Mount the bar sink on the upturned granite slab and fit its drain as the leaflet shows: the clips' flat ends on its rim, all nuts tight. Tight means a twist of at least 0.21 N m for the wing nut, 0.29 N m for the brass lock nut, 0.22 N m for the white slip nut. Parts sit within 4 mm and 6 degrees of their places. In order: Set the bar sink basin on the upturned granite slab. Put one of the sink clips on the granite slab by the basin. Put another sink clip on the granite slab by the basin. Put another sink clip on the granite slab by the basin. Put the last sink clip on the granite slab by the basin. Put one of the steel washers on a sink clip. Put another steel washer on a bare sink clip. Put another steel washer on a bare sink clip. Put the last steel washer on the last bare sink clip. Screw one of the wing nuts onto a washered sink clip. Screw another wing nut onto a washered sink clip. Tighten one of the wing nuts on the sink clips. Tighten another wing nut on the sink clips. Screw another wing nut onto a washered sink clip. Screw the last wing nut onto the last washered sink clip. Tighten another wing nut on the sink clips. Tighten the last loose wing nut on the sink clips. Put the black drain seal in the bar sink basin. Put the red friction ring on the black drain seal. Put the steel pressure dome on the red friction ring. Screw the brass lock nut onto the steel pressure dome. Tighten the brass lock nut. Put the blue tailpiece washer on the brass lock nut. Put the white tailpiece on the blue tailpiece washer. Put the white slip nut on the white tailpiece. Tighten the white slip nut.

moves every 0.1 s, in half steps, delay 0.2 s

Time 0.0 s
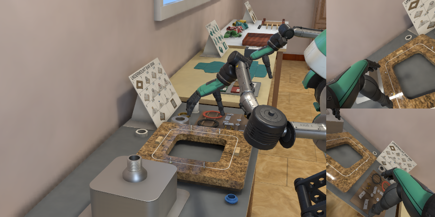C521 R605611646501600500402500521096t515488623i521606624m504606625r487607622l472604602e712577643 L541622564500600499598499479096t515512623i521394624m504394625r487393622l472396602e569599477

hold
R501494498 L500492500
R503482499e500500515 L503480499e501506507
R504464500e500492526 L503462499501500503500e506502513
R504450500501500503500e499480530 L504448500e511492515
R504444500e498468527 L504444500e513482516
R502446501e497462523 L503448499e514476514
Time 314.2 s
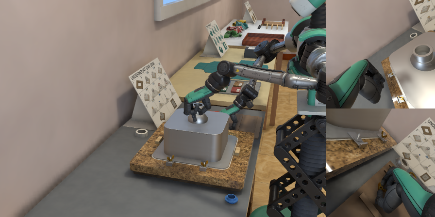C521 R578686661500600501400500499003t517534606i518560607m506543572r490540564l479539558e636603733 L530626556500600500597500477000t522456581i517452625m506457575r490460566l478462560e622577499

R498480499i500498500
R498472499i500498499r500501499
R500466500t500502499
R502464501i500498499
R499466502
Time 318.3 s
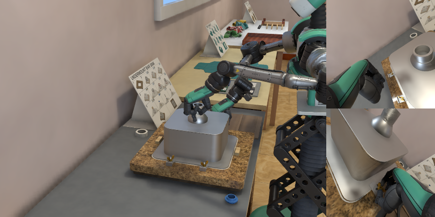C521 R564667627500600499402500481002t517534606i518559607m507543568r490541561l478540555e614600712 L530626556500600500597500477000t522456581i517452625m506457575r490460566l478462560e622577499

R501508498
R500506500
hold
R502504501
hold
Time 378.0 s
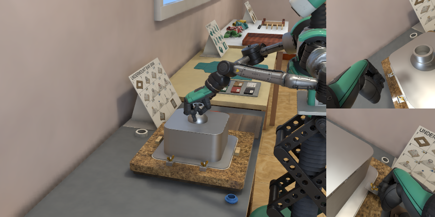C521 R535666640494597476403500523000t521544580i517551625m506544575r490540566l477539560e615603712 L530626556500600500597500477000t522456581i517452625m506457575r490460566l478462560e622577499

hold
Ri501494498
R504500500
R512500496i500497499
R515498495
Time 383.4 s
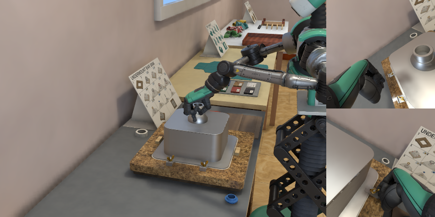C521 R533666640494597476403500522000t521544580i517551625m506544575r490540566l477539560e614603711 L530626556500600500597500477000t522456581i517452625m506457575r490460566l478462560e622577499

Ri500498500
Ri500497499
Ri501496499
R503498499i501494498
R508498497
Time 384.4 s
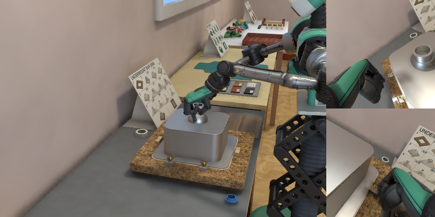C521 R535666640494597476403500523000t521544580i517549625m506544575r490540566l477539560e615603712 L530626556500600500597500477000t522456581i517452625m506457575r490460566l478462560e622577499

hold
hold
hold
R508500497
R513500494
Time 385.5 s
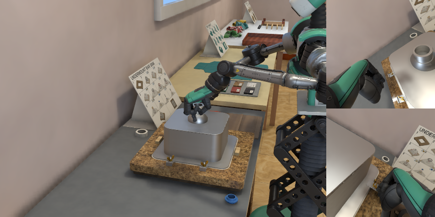C521 R537666640494597476403500523000t521544580i517546624m506544575r490540566l477539560e616604713 L530626556500600500597500477000t522456581i517452625m506457575r490460566l478462560e622577499

R503498488
R503498486e492496493
Ri500499500
R501498496
hold
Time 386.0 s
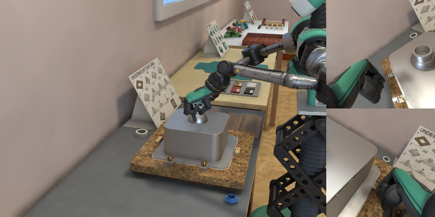C521 R538666638494597476403500523000t521544580i517547624m506544575r490540566l477539560e615603712 L530626556500600500597500477000t522456581i517452625m506457575r490460566l478462560e622577499

hold
R499500502
R499498504
R499488502
R499476502
R499470502i499500500
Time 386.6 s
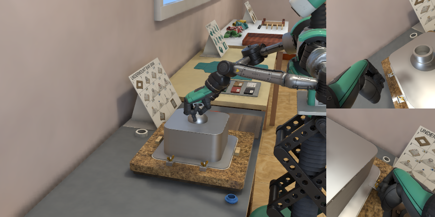C521 R537666638494597476403500522000t521544580i517546624m506544575r490540566l477539560e615603712 L530626556500600500597500477000t522456581i517452625m506457575r490460566l478462560e622577499

R497470503i500501500
R483472510
R469474518i500501500
R472482517
hold
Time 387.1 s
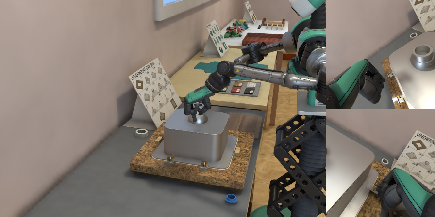C521 R535659639494597476403500522000t521544580i518545624m506544575r490540566l477539560e614600713 L530626556500600500597500477000t522456581i517452625m506457575r490460566l478462560e622577499

hold
hold
R503508471e487500478
R502516447501502498500
R502526451
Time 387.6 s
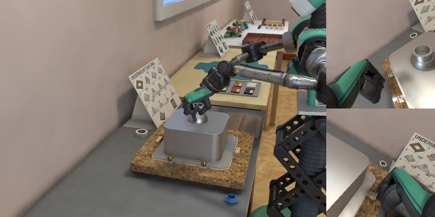C521 R533657641494597476403500523000t521544580i518545624m506544575r490540566l477539560e613599712 L530626556500600500597500477000t522456581i517452625m506457575r490460566l478462560e622577499

R502534479
R503534497
R506528502
R498514506
R488504508
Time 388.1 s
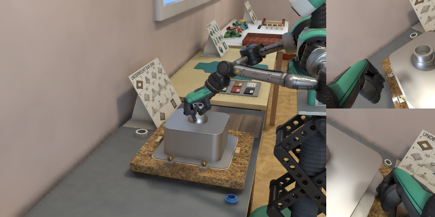C521 R533665633495597477403501523000t521544580i518545624m506544575r490540566l477539560e612603706 L530626556500600500597500477000t522456581i517452625m506457575r490460566l478462560e622577499

R483500510
R487500512
R493500517
R499498519
R503498520
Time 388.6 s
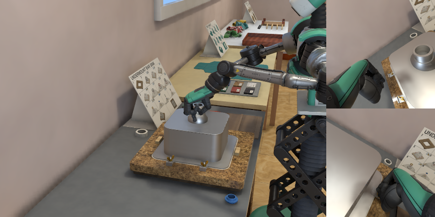C521 R531666635495597476403501523000t521544580i518545623m506544575r490540566l477539560e612603706 L530626556500600500597500477000t522456581i517452625m506457575r490460566l478462560e622577499

R506500522
R508500518i499503501e504494517
R509500516502500501500i499504501
Ri499504501
Ri499504501
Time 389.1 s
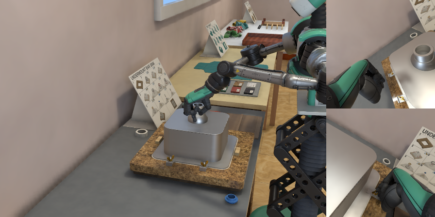C521 R532666638495597477403500523000t521544580i517547624m506544575r490540566l477539560e613602709 L530626556500600500597500477000t522456581i517452625m506457575r490460566l478462560e622577499

hold
hold
R509500504
R515500506
hold
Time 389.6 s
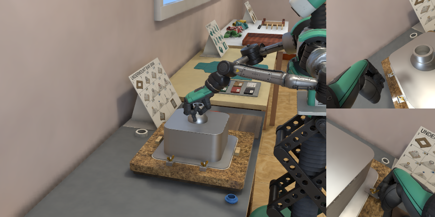C521 R532666640495597477403500523000t521544580i517550625m506544575r490540566l477539560e613602710 L530626556500600500597500477000t522456581i517452625m506457575r490460566l478462560e622577499

hold
Ri500501500
hold
hold
Ri499500500
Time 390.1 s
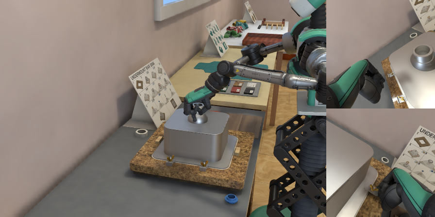C521 R534666640495597477403500523000t521544580i517550625m506544575r490540566l477539560e614602711 L530626556500600500597500477000t522456581i517452625m506457575r490460566l478462560e622577499

R506498500
R513500501i500499500
R514500502i500497499
hold
hold
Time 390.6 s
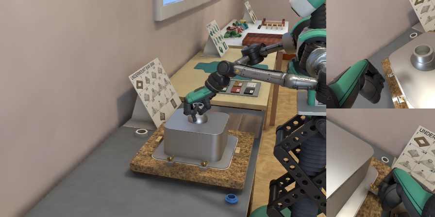C521 R535666640495597477403500523000t521544580i516552626m506544575r490540566l477539560e615603712 L530626556500600500597500477000t522456581i517452625m506457575r490460566l478462560e622577499

hold
hold
R508498497i501496498
R513498494i501495498
R511500494i501493498
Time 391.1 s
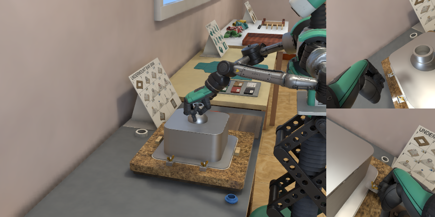C521 R536666640495597477403500523000t521544580i517552626m506544575r490540566l477539560e615603712 L530626556500600500597500477000t522456581i517452625m506457575r490460566l478462560e622577499

R506500496i501493498
Ri501493498
hold
hold
hold
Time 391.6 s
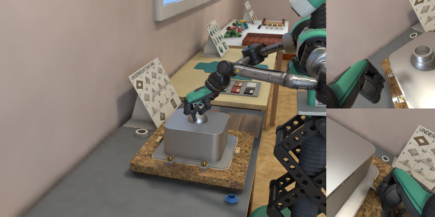C521 R537666640495597477403500523000t521544580i517547624m506544575r490540566l477539560e615603713 L530626556500600500597500477000t522456581i517452625m506457575r490460566l478462560e622577499

hold
R501498492i500498499
R502498486
hold
R500498494
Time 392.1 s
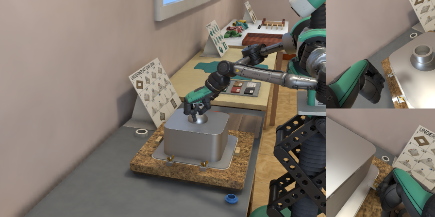C521 R538666638495597477403500523000t521544580i518545624m506544575r490540566l477539560e615603712 L530626556500600500597500477000t522456581i517452625m506457575r490460566l478462560e622577499

hold
hold
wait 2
R500496500i499503501
R501488503i499504501
R501476503i500502500
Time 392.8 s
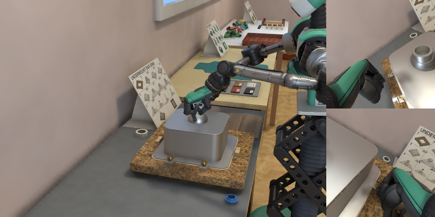C521 R538666638495597477403500523000t521544580i518545623m506544575r490540566l477539560e615603711 L530626556500600500597500477000t522456581i517452625m506457575r490460566l478462560e622577499

R500470500i500502500
R497470503
R482472512i500502501e494478504
R468474520
R472482517
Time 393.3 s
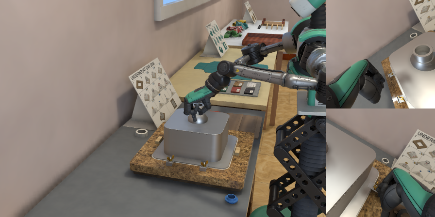C521 R537660638495597477403500523000t521544580i518545624m506544575r490540566l477539560e614600713 L530626556500600500597500477000t522456581i517452625m506457575r490460566l478462560e622577499

Ri499501500
hold
hold
R500508472
R499516448498500499500
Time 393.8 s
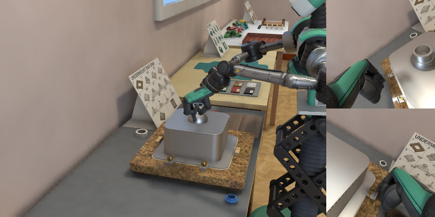C521 R533657641495597477403500523000t521544580i518546624m506544575r490540566l477539560e613598713 L530626556500600500597500477000t522456581i517452625m506457575r490460566l478462560e622577499

R500528451
R499532480
R503532497
R505526504499500502500
R498514506
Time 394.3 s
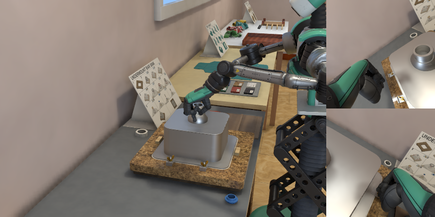C521 R533663633495597476403501523000t521544580i518546624m506544575r490540566l477539560e612603706 L530626556500600500597500477000t522456581i517452625m506457575r490460566l478462560e622577499

R488506508e496494500
R485500511
R488500514
R493498517
R499498519i500502501
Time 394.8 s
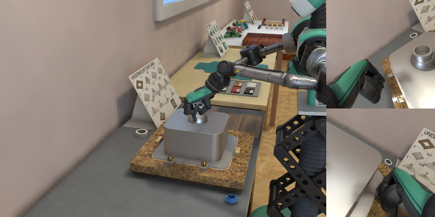C521 R531666635495597476403500523000t521544580i518546624m506544575r490540566l477539560e611602707 L530626556500600500597500477000t522456581i517452625m506457575r490460566l478462560e622577499

R503500520
R507500520
R509500516i499503501
R507500514i499502501
R506500507
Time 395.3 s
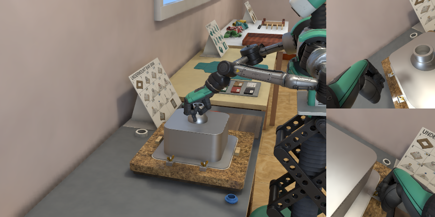C521 R531666638494597476403500523000t521544580i518548625m506544575r490540566l477539560e613602709 L530626556500600500597500477000t522456581i517452625m506457575r490460566l478462560e623577499

hold
Ri500499500
hold
Ri500498499
R505500504
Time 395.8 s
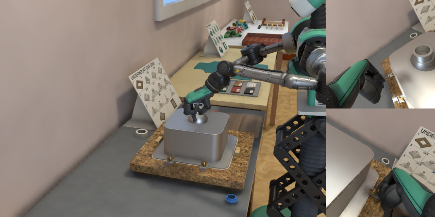C521 R532666639494597476403500523000t521544580i517550625m506544575r490540566l477539560e613602710 L530626556500600500597500477000t522456581i517452625m506457575r490460566l478462560e622577499

R512500507
R514500508
Ri500497499
Ri500496499
hold
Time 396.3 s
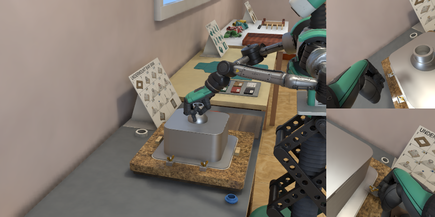C521 R534666641494597476403500523000t521544580i517551625m506544575r490540566l477539560e614603712 L530626556500600500597500477000t522456581i517452625m506457575r490460566l478462560e622577499

hold
Ri501495498
Ri501495498
Ri501495498
Ri500497499
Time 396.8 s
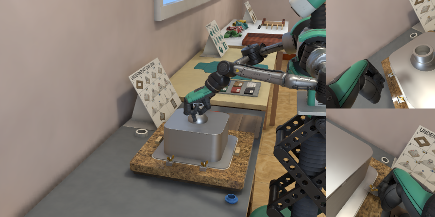C521 R534666641495597476403500523000t521544580i517549625m506544575r490540566l477539560e614603712 L530626556500600500597500477000t522456581i517452625m506457575r490460566l478462560e622577499

R507498499
R513498499
R513500499
Ri501494498
hold
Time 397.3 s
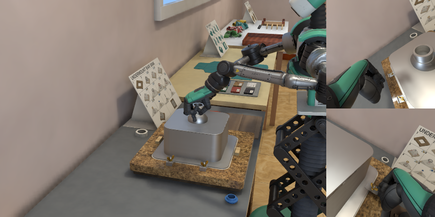C521 R535666640494597476403500523000t521544580i517550625m506544575r490540566l477539560e615603712 L530626556500600500597500477000t522456581i517452625m506457575r490460566l478462560e622577499

Ri501494498
hold
R502498501i501495498
hold
hold
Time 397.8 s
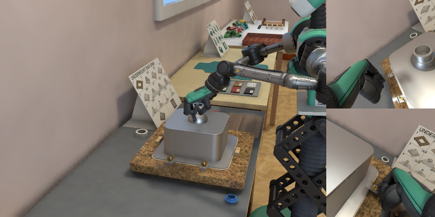C521 R536666640495597476403500523000t521544580i517547624m506544575r490540566l477539560e615603713 L530626556500600500597500477000t522456581i517452625m506457575r490460566l478462560e622577499

hold
R506498496i500497499
R512498492
hold
R506500496
